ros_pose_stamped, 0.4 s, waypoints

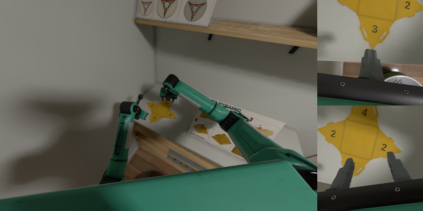R 656 -140 182, 29 -3 -96, -28 -96 -5, 60. L 584 32 126, 37 -35 -86, -67 -74 1, 0. Base. Head -7 49. Camera 133 -10 737, 65 -8 -75, -12 -99 0
right_pose: {position: {x: 0.6561, y: -0.1397, z: 0.1823}, orientation: {x: -0.978, y: 0.146, z: -0.147, w: 0.005}}
right_gripper: {position: 0.0601}
left_pose: {position: {x: 0.5841, y: 0.0324, z: 0.1261}, orientation: {x: 0.900, y: -0.346, z: 0.245, w: 0.098}}
left_gripper: {position: 0.0000}
base: {forward: 0.0000, left: 0.0000, turn_left: 0.000}
head: {pan: -0.119, tilt: 0.851}

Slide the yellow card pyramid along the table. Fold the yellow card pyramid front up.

right_pose: {position: {x: 0.7027, y: -0.1263, z: 0.0976}, orientation: {x: -0.959, y: 0.273, z: -0.070, w: -0.001}}
left_pose: {position: {x: 0.5978, y: 0.0095, z: 0.0748}, orientation: {x: 0.911, y: -0.346, z: 0.208, w: 0.082}}
head: {pan: -0.116, tilt: 0.851}
